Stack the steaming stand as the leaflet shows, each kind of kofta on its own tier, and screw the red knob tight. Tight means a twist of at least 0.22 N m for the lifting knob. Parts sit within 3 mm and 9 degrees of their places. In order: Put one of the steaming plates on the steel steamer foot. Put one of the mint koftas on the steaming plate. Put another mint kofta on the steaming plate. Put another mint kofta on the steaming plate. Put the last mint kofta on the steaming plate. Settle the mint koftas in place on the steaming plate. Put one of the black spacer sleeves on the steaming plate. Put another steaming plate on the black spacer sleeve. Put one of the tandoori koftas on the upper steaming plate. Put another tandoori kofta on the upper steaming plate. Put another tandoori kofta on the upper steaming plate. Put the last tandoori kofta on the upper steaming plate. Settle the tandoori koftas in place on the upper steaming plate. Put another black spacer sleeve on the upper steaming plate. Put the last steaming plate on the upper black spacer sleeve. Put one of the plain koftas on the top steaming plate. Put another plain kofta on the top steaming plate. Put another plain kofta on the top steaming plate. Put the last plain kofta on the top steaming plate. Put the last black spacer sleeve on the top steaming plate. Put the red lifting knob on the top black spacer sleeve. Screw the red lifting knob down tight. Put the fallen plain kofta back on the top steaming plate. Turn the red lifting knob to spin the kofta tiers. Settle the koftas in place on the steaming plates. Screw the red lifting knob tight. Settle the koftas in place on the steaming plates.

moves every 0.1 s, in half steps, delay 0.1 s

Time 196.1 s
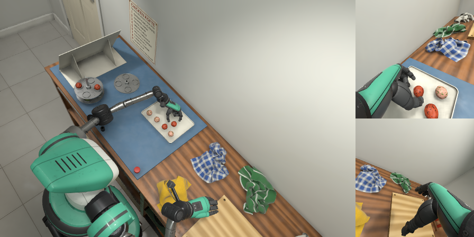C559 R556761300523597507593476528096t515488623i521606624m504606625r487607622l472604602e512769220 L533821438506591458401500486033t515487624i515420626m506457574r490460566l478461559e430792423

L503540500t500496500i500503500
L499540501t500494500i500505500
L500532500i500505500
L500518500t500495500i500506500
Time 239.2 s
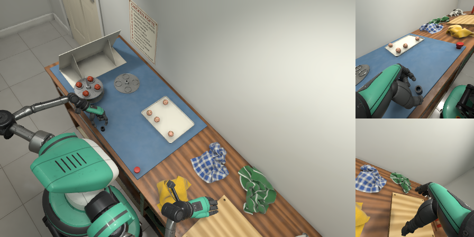C559 R555761300523597507593476528096t515488623i521606624m504606625r487607622l472604602e512769220 L423821422512591459404500471029t515484625i515423626m506457574r491460566l479461559e327767388

hold
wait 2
L506504500
L511512500
L510526502
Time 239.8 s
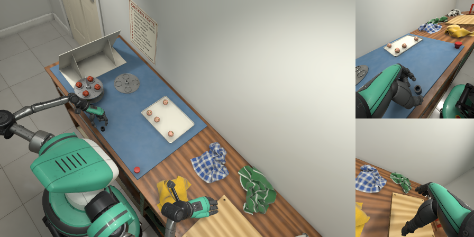C559 R555761300523597507593476528096t515488623i521606624m504606625r487607622l472604602e512769220 L423822422512591459404500471029t515484625i515423626m506457574r491460566l479461559e327767388

L504538502t500496500i500504500
L500536500t500494500i500506500
L500528500t500494500i500506500
L500516500t500494500i500506500
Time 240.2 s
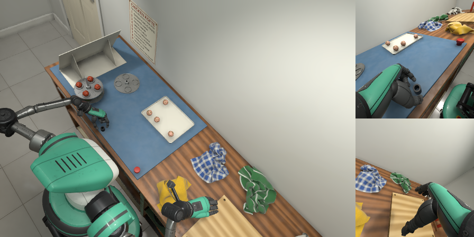C559 R555761301523597507593476528096t515488623i521606624m504606625r487607622l472604602e512769220 L425828422512591459404499471024t515481625i515426626m506457574r491460566l479461559e328767391

Lt500495500i500506500
Lt500495500i500506500
Lt500494500i500507500
Lt500494500i501507500
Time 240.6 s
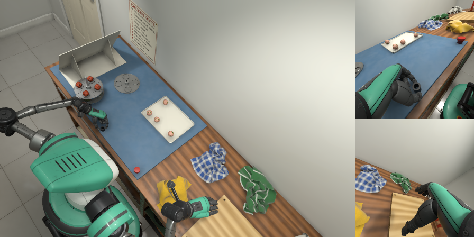C559 R555761300523597507593476528096t515488623i521606624m504606625r487607622l472604602e512769220 L425830422512591459404500471014t515474625i515433626m506457574r491460566l479461559e328767391

Lt500498499i500503499
Lt500493498i501508498m500500499l500500499
Lt501488496i502512496m500500497r500500497l500500497
Lt501484495i502515495
